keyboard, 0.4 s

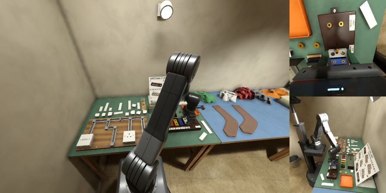R 336 640 512, 0 100 0, 9 0 -100, 57. Base. Camera 704, 0 61 79, 100 0 0

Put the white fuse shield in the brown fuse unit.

> f3 x6
